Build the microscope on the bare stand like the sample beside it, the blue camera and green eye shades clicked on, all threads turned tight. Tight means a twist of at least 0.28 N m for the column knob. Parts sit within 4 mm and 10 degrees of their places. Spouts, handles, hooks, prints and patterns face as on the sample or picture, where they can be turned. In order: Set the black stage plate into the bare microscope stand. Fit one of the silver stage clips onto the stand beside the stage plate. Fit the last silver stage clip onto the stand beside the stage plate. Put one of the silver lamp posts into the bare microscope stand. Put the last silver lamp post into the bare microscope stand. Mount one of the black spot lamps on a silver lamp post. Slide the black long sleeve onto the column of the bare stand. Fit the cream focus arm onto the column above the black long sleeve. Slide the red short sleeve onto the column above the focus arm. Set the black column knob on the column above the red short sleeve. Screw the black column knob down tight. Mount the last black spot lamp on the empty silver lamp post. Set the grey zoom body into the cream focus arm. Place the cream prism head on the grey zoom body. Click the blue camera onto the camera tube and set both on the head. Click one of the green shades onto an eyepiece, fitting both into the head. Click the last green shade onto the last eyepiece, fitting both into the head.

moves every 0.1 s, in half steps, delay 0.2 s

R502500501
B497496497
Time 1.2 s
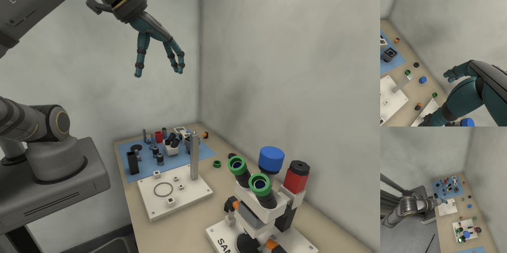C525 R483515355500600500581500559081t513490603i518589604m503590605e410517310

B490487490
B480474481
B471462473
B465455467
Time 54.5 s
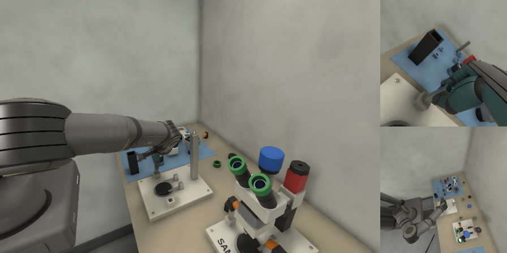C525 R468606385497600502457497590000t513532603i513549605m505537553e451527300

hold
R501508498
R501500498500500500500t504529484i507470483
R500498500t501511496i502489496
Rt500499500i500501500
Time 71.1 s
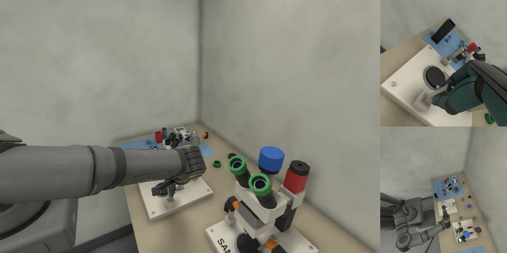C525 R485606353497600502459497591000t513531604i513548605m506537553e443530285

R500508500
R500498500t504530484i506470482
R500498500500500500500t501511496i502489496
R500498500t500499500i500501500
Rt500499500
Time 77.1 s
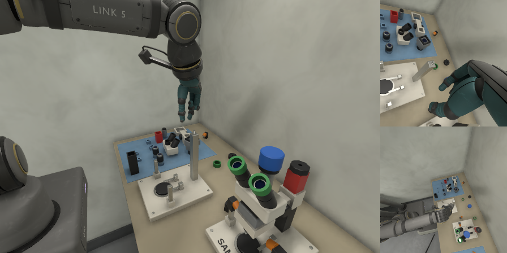C525 R506543349483597484548522585014t512521604i513558606m505537562e436492294

B523446499
B520453499
B516464500
B510477500
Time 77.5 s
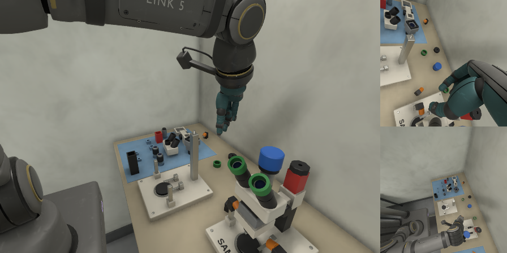C525 R523543334483597484548522585014t512521604i513558606m505537562e454492279

hold
hold
hold
hold
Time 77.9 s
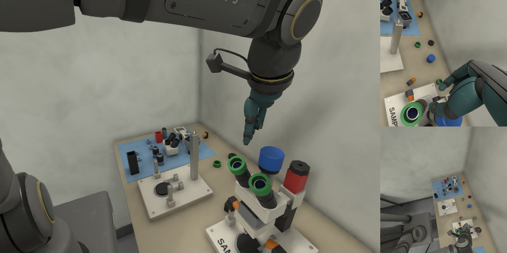C525 R530543329483597484548522585014t512521604i513558606m505537562e459492275

hold
hold
Rt500496501i500505501m500500505
Rt500486502i500516502m499502519
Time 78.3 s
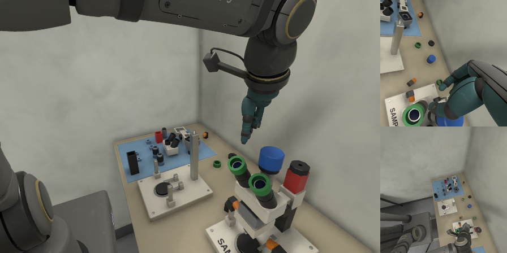C525 R529543329483597484548522585014t512521604i513558606m505537562e459491275

Rt500476500i501522500m498521536
Rt501474498i505524497m497548536
Rt501481497m499549522
Rm500528506
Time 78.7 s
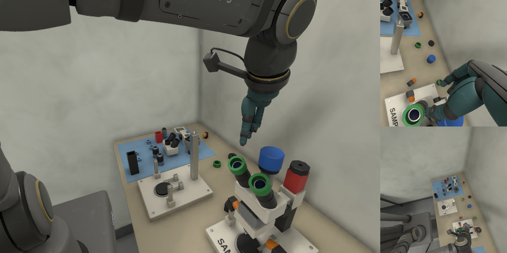C525 R529543329483597484548522585045t512504606i513577607m504546592e459491275

Rt500496499m501514499
Rm500506500
Rm500504500
hold
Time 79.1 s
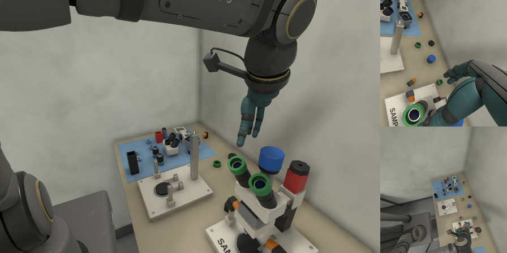C525 R529543329483597484548522585081t513490603i518589604m503587605e459491275

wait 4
R500498500t500502501i500499501
R502486501497506500500t500511501i500490501m500494500
R500478503494514501500t500517501i500485501m500488500
R503484510490526500500i500488500m500488500
R504502518487536498500t500511500i500490500m500488500
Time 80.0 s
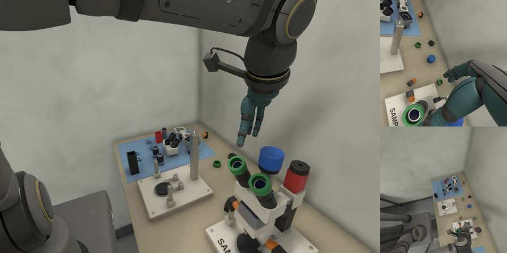C525 R529542329483597483550523583069t513499605i518579606m503584605e458491276

R506522529484542498500t500511500i500488500m500488500
R506536535482546497500t500505500i500494500m500488500
R507544538480548497500t500504500i500496500m500495500
R507550538479548494500t500503500i500497500m500495500
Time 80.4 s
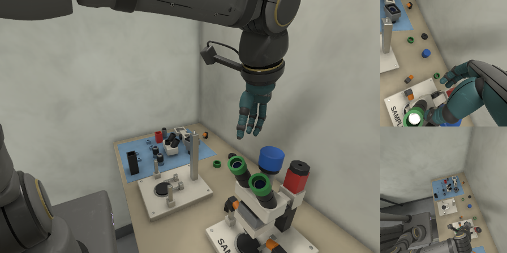C525 R530543332480596480564528571044t513511604i518567606m503570605e457490282

R507552538479546494500t501509499i500492499m500498499
R507556538479546494500t500501500i500498500m500498500
R507556538479546494500t500506499i500496499m500497499
R507558538478546493500t500498500i500503500m500499500
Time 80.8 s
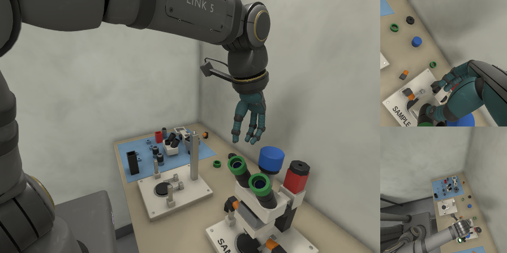C525 R530551338476594475581533548033t513517604i518561605m503564605e462491287

R507558538477546490500
R505560536477546490500
R506564535477546490500
R506566532477546490500
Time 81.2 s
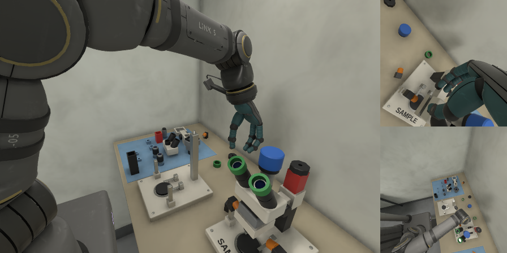C525 R531561345472591469592534518034t513516604i518563605m503563605e470495293

R506570529476544489500
R504572525476544489500
R504578521474544488500
R504582518474544488500e544570568
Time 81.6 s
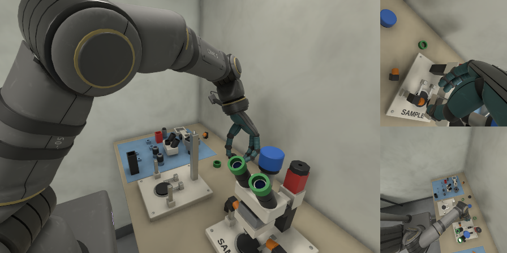C525 R532570349469589466595531494035t513516604i518564605m503563605e478502303

R503588512474542488500
R503592510474542488500
R502596504472540487500
R500600503472540487500
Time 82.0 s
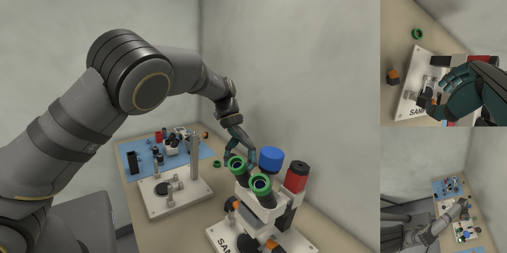C525 R532584352465585461592522467035t513516604i518564605m503563605e484514314

R500598500472538487500
R500592500475536486500
R501574498478530489500
R500556500484522491500
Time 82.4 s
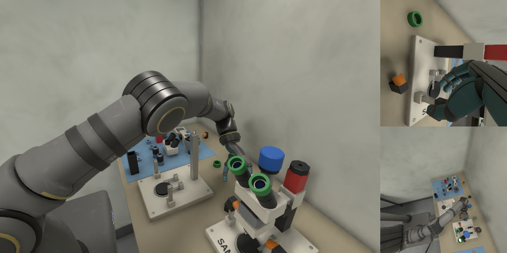C525 R532599352462582456583509445035t513516604i518564605m503563605e487530325

R501532498
hold
hold
hold
